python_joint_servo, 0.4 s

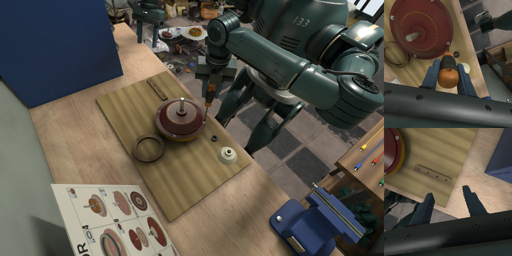R joints 88 78 -78 113 -86 79 0, 447 -332 193, 28 20 -94, 57 -82 0, 54. L joints 103 21 -90 101 -78 93 -47, 414 36 210, 1 2 -100, -80 60 0, 30. Torso joints 440. Base. Camera 750 355 667, -38 -43 -82, -82 57 8
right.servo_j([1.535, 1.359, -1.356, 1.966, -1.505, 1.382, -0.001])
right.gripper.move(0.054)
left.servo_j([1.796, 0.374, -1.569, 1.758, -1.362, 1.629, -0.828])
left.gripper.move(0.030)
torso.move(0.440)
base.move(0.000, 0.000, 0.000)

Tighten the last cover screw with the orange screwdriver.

left.servo_j([1.816, 0.370, -1.593, 1.748, -1.338, 1.615, -0.350])
left.gripper.move(0.019)
